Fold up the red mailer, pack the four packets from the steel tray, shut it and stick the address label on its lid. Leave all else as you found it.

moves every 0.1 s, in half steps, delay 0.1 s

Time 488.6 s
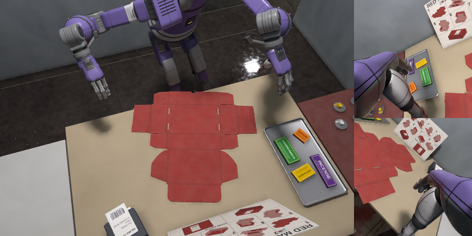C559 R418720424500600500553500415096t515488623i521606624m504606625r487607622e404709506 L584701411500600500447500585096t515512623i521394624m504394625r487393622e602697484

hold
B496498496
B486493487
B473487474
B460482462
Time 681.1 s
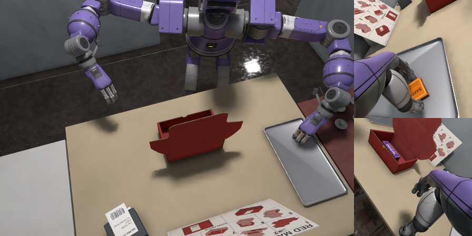C559 R423729422500600500565500424075t515502624i521591625m504591625r487593622e415684510 L631767389500600500575500567044t515485624i521425626m504428625r487429622e663703473

Li500506500m500499500r500499500
Lt500499500i500506500
Li500507500
Lt500495500i500503499m500501500r500502499
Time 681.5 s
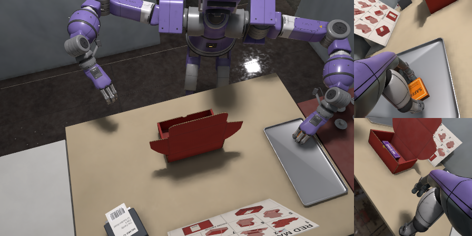C559 R423729422500600500565500424075t515502624i521591625m504591625r487593622e415684510 L630767389499600499575501567044t515486624i521428626m504427625r487428622e663703473

Lt501488498i499506498m500503499
Lt501482497i499509497m500504499r500503499
L500506502t502481497i499511498m500504499
Lm500505499
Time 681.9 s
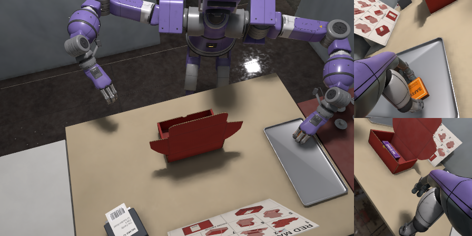C559 R423729422500600500565500424075t515502624i521591625m504591625r487593622e415684510 L631767389500600500575500567040t515484624i521428625m504428625r487429621e663703473

Lt501482497
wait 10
L500504502
L500490502
L500470500
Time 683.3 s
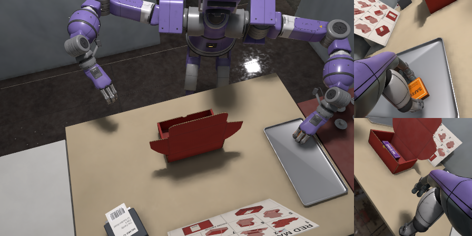C559 R423729422500600500565500424075t515502624i521591625m504591625r487593622e415684510 L631767389500600500575500566040t515484624i521429626m504429625r487429621e663703474

L500450498
L500438500t499482497
L500430502
L500424500
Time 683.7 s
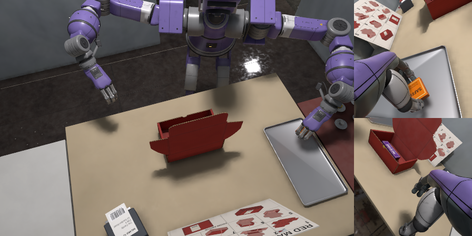C559 R423729422500600500565500424075t515502624i521591625m504591625r487593622e415684510 L631757389500600500575500567040t515484624i521429626m504429625r487429621e663702475

L500448500
L500478500
hold
hold
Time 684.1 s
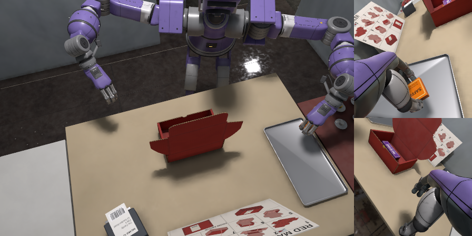C559 R423729422500600500565500424075t515502624i521591625m504591625r487593622e415684510 L631748389500600500575500566040t514484624i521429626m504429625r487429621e663701475

L451484509500492500500
L399468518500482500500
L374460523500478500500
L376462523498480500500
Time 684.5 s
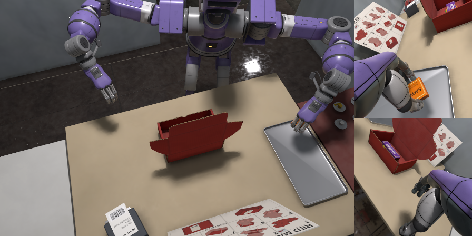C559 R423729422500600500565500424075t515502624i521591625m504591625r487593622e415684510 L618744391500600500569500572040t514484624i521429626m504429625r487429621e663700476

L376462523498480502500
L374460523498478502500
L376460523500478502500e475496418
L372460523500478502500e461488399
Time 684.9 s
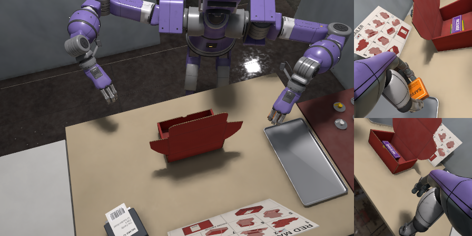C559 R423729422500600500565500424075t515502624i521591625m504591625r487593622e415684510 L592736396500600499557501582040t514484624i521429626m504429625r487429621e661701467

L376462523500478502500e446480389
L376464523500478502500e425482377
L373466517500476502500e400476370
L372476509500472502500e378466374
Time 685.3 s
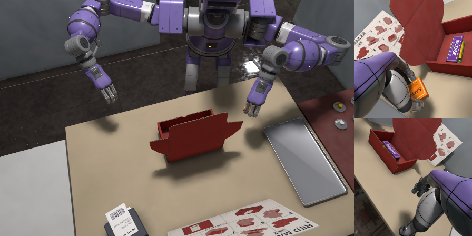C559 R423729422500600500565500424075t515502624i521591625m504591625r487593622e415684510 L566728401500600499544501590040t514484624i521429626m504429625r487429621e651698445

L373494495500464500500t501482497
L370510483498456500500
L376526471498450500500
L383538462498448502500e342478446
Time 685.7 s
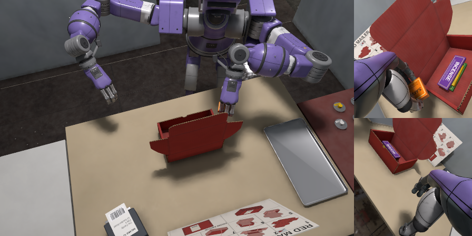C559 R423729422500600500565500424075t515502624i521591625m504591625r487593622e415684510 L539727398500600498518502598040t514484624i521429626m504429625r487429621e623692420

L387548455498446502500e346464470
L395552455496448500500e356474485
Re500502500 L418568464496460500500e383512492
L447582477498474502500e425542496
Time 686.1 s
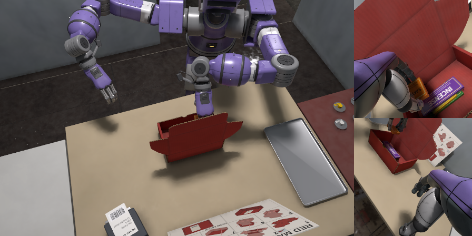C559 R423729422500600500565500424075t515502624i521591625m504591625r487593622e415684510 L517737390502600497481503598040t514484624i521429626m504429625r487429621e590687412

Re500498500 L477586488e463550496
L493584495500496502500e488544497
L502570500
L502544500
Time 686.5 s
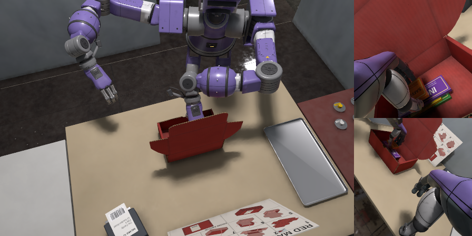C559 R423729422500600500565500424075t515502624i521591625m504591625r487593622e415684510 L512754387501600497473503596040t514484624i521429626m504429625r487429621e579696411

L502526500
hold
L500502500
hold
Lt501486498i500508498m500503499r500501500
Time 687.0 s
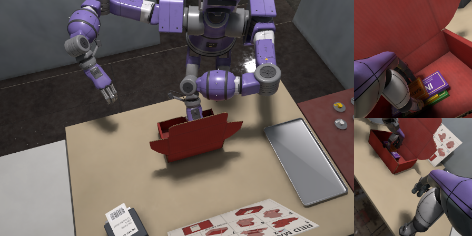C559 R423729422500600500565500424075t515502624i521591625m504591625r487593622e415683510 L512758387501600497473503596040t514484624i521429626m504429625r487429621e580699411

Lt500495500i500503500m500501500
Lt500501500i500499500m500499500r500499500
Lt500501500i500499500m500499500r500499500
Lt500502500i500498500m500498500r500498500
Lt500502500i500498500m500498500r500497500
